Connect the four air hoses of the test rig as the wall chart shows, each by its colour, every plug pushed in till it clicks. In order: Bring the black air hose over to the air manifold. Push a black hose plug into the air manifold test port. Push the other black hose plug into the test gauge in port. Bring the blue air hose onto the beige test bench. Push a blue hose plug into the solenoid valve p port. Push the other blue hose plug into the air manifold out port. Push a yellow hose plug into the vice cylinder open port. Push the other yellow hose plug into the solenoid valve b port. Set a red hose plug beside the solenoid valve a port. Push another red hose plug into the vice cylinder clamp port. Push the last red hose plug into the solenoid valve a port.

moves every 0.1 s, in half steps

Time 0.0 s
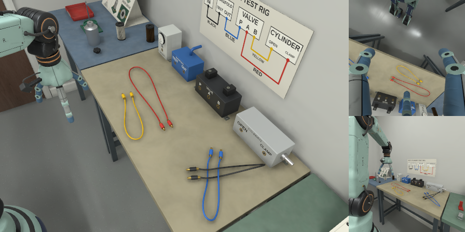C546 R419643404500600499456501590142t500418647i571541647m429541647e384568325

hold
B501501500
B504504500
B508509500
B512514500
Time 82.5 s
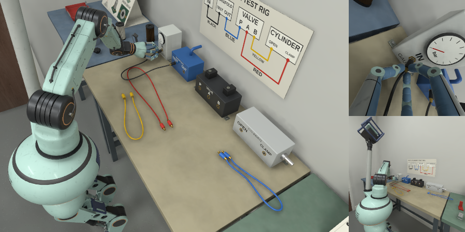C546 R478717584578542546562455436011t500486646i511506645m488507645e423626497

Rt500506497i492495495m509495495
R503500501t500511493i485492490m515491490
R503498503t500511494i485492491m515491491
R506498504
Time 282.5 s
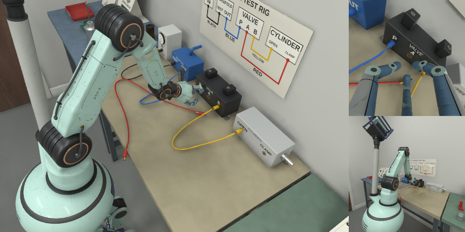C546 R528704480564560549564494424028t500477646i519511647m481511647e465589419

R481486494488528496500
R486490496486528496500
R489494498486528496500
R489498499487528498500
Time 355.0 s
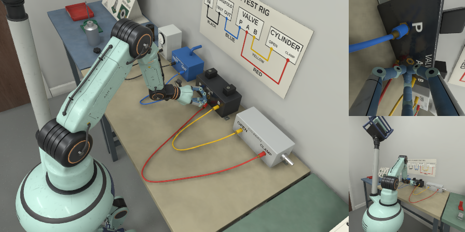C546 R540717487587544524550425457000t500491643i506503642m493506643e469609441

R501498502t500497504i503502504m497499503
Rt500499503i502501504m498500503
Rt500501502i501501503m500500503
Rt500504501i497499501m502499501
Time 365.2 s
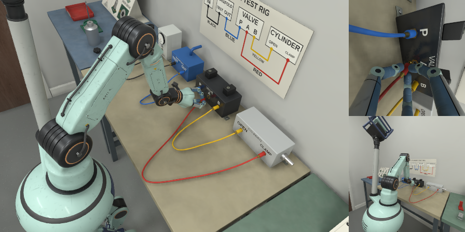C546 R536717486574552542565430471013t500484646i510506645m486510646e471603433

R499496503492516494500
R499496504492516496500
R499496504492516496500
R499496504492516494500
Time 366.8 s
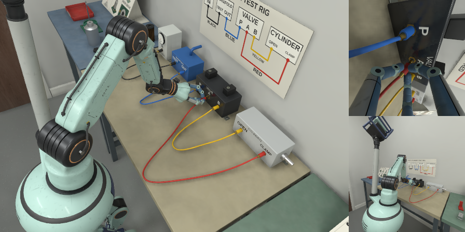C546 R536716487586549515551420467013t500484646i510505645m487510646e465607442

hold
hold
hold
hold
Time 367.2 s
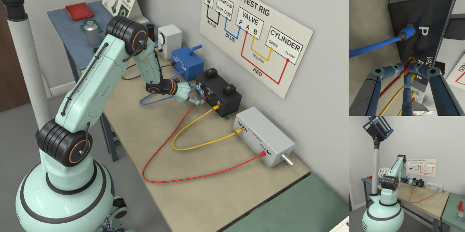C546 R536716487586549515551420467013t500484646i510505645m487510646e465607442

R501500502498504501500
R501498502496506501500
R501498504492510501500
R502498506487514500500
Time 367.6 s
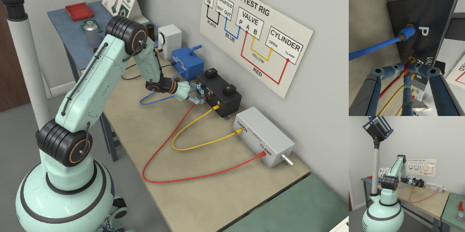C546 R536715487586549511550420467013t500484646i510505645m487510646e465608443

R503500508485516499500
R503502508483516500500
R502502506485514501500
R502500506487514500500
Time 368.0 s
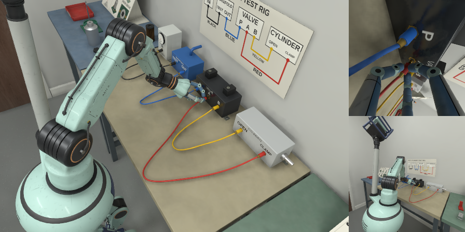C546 R537716488587549495546416471013t500484646i510505645m487510646e463612447

R501500504489510499500
R499500503494506500500t500504499i499500500m503495498
Rt500502499m500499500
R500500500t500502499m501500500
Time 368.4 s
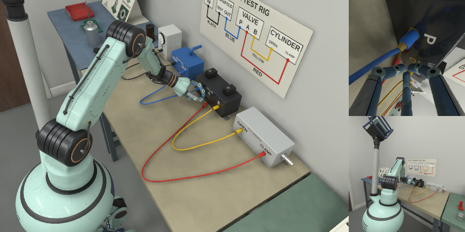C546 R537716488586549486545414474008t500488645i510505645m489505644e463615449

Rt500502501i499500502m500501502
hold
Ri498499502m501500502
Rt500503501i496498500m503499501
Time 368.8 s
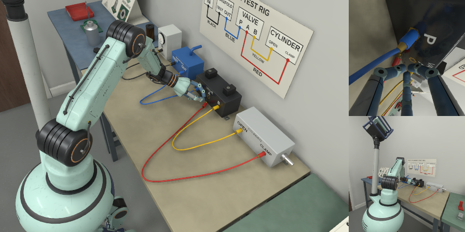C546 R537716488586549486544414473007t500489646i509506647m489506646e463615449

Rt500504501i495497500m503498501
Rt500505500i495497500m504497500
R502500499501500502500t500487500i512507500m490505500
R501500497506496504500i514508499m488507499
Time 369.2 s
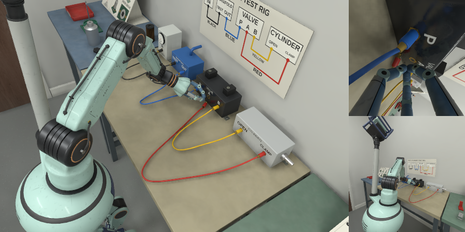C546 R537716488586549486545415473003t500490647i507505648m491505647e463614449

R502500495516490509500t500486499
R503500490524486515500
R505500490529484517500
R507502489532482519500t500499500
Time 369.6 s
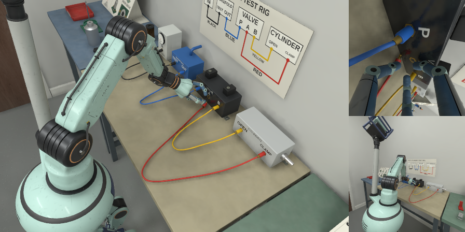C546 R538716487581558503555424465030t500477646i520512647m480512646e465607442

R507504489533480520500
R507506489531480521500
R509508489530482519500
R511510490530482519500
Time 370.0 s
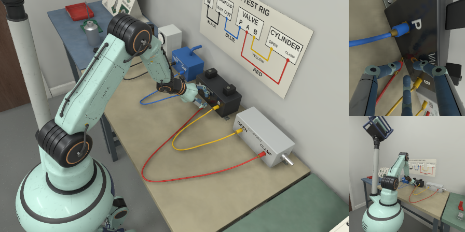C546 R539718485570566528571443458031t500476646i520512647m479512646e470601432

R512510492529482517500
R510510492524484515500
R508510493521488512500
R505508496516490509500
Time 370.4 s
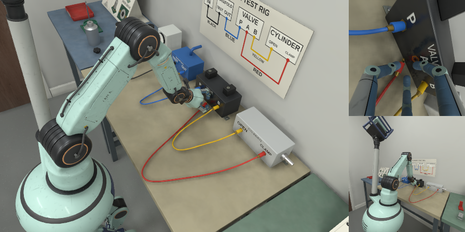C546 R540720484558566548581460457031t500476646i520512647m479512646e476601426

R502510499509492507500
R502514499503492503500
R502518499502490499500t500502499i497498499m502499499
R503516501502486499500t500505498i493495497m506496497
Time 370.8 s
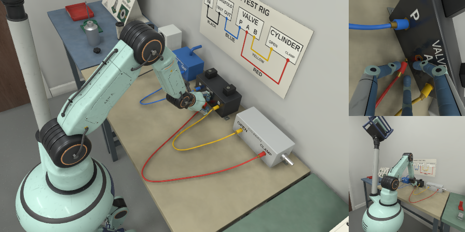C546 R541722484553566554585464461030t500477646i520512647m480513646e479603424

R503514501500486500500t500504500i497498500m503497500
R502510499500488500500i499499501m501498501
Rt500502502i499499502m500499502
R503506501t500503501i498499501m502498501
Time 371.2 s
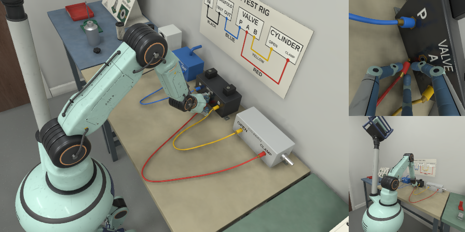C546 R540724484549566558587464467022t500482646i517509647m483510646e481604423

R503506503t500499500i499499499m500499500
Rt500504499i494496497m505496498
Rt500507497i490494495m509493496
Rt500509497i489494495m511493495
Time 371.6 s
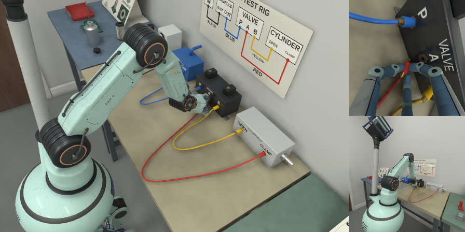C546 R540724484548566558587464467014t500485646i511506645m486509646e481604423

Rt500507497
hold
R502504506502496499500i496498499m508493496
R500502506t500505498i497499499m507494496
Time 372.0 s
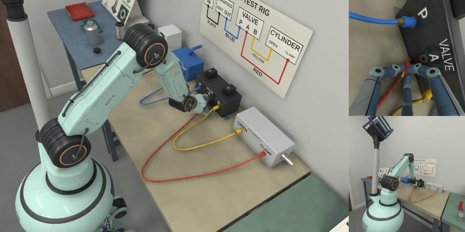C546 R540724484548566558588464468010t500485646i508504643m487510646e481604423

R499502509500494500500m507494497
R494502513500490500500i498499499m506495497
R490502514500488500500t500504499i499499500m505495498
R486502515503488501500t500503499i500500501m504496498
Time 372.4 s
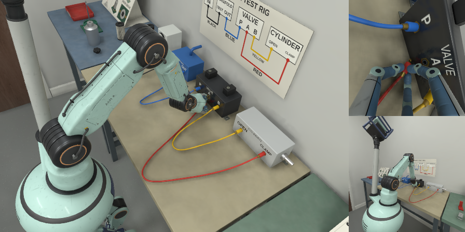C546 R539724485546566560589464471011t500485646i508505644m487510646e481604423

R485502512503488501500t500502499i501500501
R488502508500490500500t500501499i502501501m502496499
R492502507501492502500i502501501m501497499
R496500506501494504500t500497500i505503501m498498500
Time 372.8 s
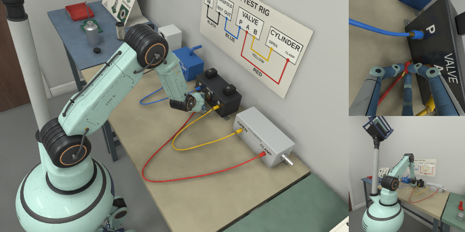C546 R536724487541565564591465478012t500485646i509505645m487510646e481605423

R499498503503496503500t500493501i509505502m494500501
R500498500504494501500t500493501i509505502m493501501
R502496499506492498500t500494501i507504501
R502496499507490495500t500495500m494502500
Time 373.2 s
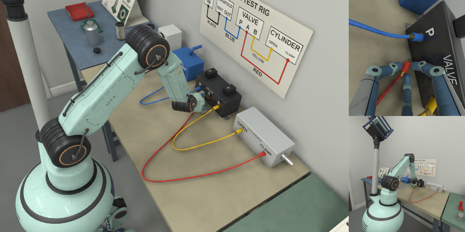C546 R536724488537564568592466482026t500478647i518510647m483511646e483605422

R502496499507488495500t500498500m495501500
R499498498505488496500
R499498498504492499500t500501500m499500500
Rm501500500
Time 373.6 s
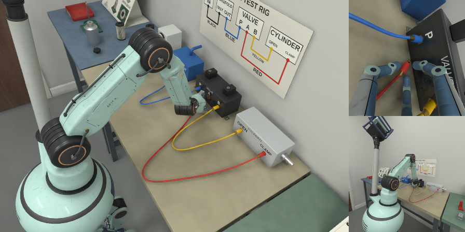C546 R535723488533560573593465487031t500476646i520511647m479512646e485606421

Rm502500500
hold
hold
R504500505500492500500
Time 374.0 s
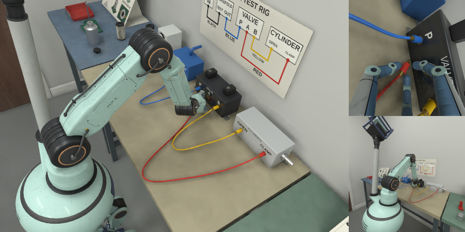C546 R535723488532560573593465488029t500477646i520511647m480512646e485606420

R507500508500484500500
R506502504500482500500
R504504501500482500500t500504500i497498500m503498500
R502504499500488500500t500503499i495497498m504498499
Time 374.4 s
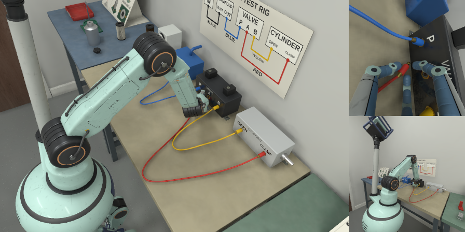C546 R536723489522560577594465500026t500479646i519511647m482511646e487608419

R500506500t500504500i496498500m503498500
R500506500t500504500i496498500m504498500
R500506500t500502499i498499499m502498499
Rt500504498i494497497m504496498
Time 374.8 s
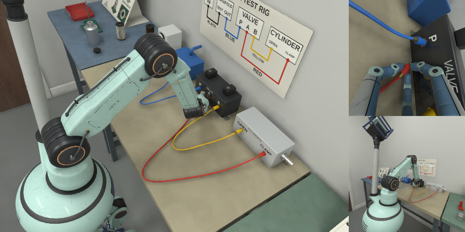C546 R536724489522560577594465501017t500483645i514508646m486510646e488609419

Rt500504498i494496497m505495497
Rt500504499m504496498
Rt500502500i499500500m501497499
R501502502t500501500i502501501m500498500
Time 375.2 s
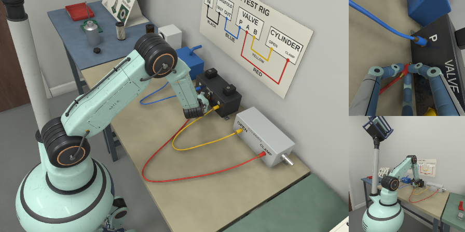C546 R536724489522560577594465501012t500484645i510506644m487509645e488609419

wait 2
Rm501497499
Ri499500500m502496499
Rt500502500i498499500m503496499
Rt500502499i497499499m503495498
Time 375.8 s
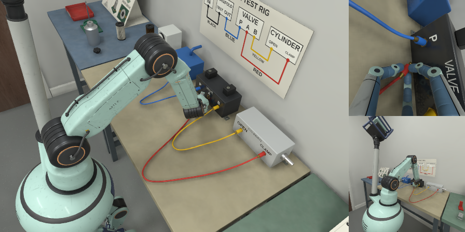C546 R536724489522560577594465501013t500484645i510506644m487510646e488610419

Rt500503499i497498499m504495498
hold
R500500500
R500496500501500497500t500503499
R500492500505502496500i501500500m503495498
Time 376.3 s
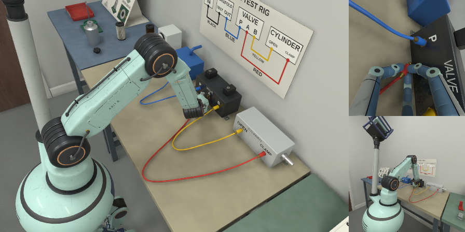C546 R536724489522559578593464501011t500484646i508505644m488509645e488609419

R497488499509504495500t500502500i502502501m501497499
R497484499510506492500
R497480499511506490500
R496476499515506488500
